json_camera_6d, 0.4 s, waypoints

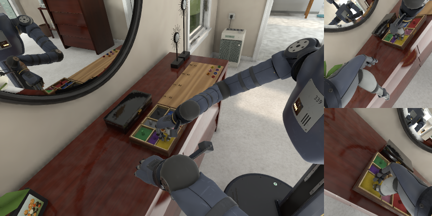R 15 133 802, 8 73 67, -89 -26 38, 5, tips 15 36 125, 24 56 125, 6 57 125, -10 42 56, -22 42 51. L -6 217 533, 8 76 65, 64 46 -62, 96, tips 15 12 123, 21 -106 124, 4 -106 125, -13 -107 122, -28 -104 102. Base. Camera 1461, -9 -75 -65
{"right": {"position": [0.015, 0.133, 0.802], "rotation": [-0.457, 0.628, -0.630, -0.886, -0.259, 0.384], "gripper": 0.005, "thumb": [0.015, 0.036, 0.125], "index": [0.024, 0.056, 0.125], "middle": [0.006, 0.057, 0.125], "ring": [-0.010, 0.042, 0.056], "little": [-0.022, 0.042, 0.051]}, "left": {"position": [-0.006, 0.217, 0.533], "rotation": [0.764, -0.467, 0.444, 0.639, 0.458, -0.618], "gripper": 0.096, "thumb": [0.015, 0.012, 0.123], "index": [0.021, -0.106, 0.124], "middle": [0.004, -0.106, 0.125], "ring": [-0.013, -0.107, 0.122], "little": [-0.028, -0.104, 0.102]}, "base": [0.000, 0.000, 0.000]}

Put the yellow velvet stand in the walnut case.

{"right": {"position": [0.015, 0.140, 0.808], "rotation": [-0.457, 0.627, -0.631, -0.886, -0.257, 0.386], "gripper": 0.000, "thumb": [0.015, 0.044, 0.122], "index": [0.023, 0.053, 0.124], "middle": [0.006, 0.051, 0.122], "ring": [-0.010, 0.043, 0.056], "little": [-0.021, 0.041, 0.052]}, "left": {"position": [-0.006, 0.216, 0.533], "rotation": [0.764, -0.467, 0.444, 0.639, 0.458, -0.618], "gripper": 0.096, "thumb": [0.015, 0.012, 0.123], "index": [0.021, -0.106, 0.124], "middle": [0.004, -0.106, 0.125], "ring": [-0.013, -0.107, 0.122], "little": [-0.028, -0.104, 0.102]}, "base": [0.000, 0.000, 0.000]}
